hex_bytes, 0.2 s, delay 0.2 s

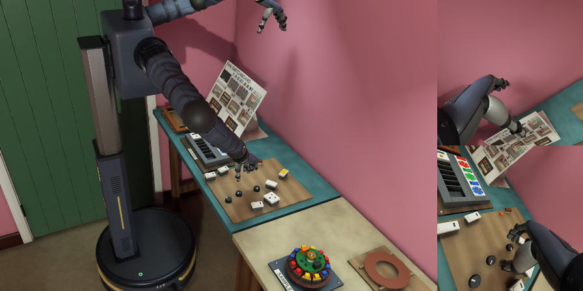R 126 947 1164, 0 100 0, 54 0 84, 50, tips 15 14 124, 23 80 125, 6 80 126, -10 40 66, -21 39 60. L 237 482 1551, 0 100 0, -91 0 -41, 96, tips 15 12 123, 21 -106 124, 4 -106 125, -13 -107 122, -28 -104 102. Base. Camera 1853, 2 57 82, 100 -3 0

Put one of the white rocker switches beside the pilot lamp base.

71A7B08218028039807AB800800800800800800800800800800800800800800800800800800800800800000800800800800800800800800800800800800800800800800800800
